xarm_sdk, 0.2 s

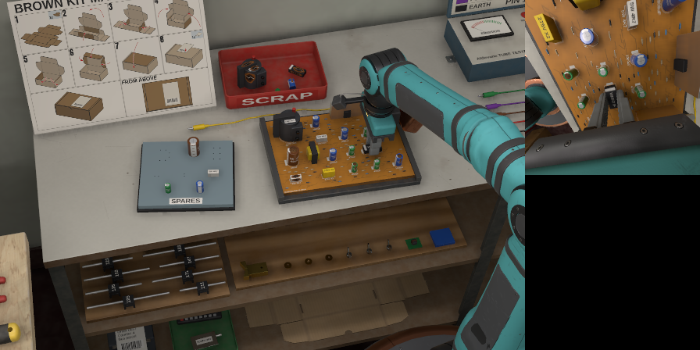R 528 110 838, 0 0 -100, 100 2 0, 17. Camera -687 559 2287, 62 -10 -77, -16 -99 1
arm.set_servo_cartesian([528.1, 109.6, 838.2, 179.8, -0.1, 91.3])
arm.set_gripper_position(129)

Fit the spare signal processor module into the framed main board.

arm.set_servo_cartesian([527.6, 109.7, 827.4, 179.8, -0.2, 91.3])
arm.set_gripper_position(0)
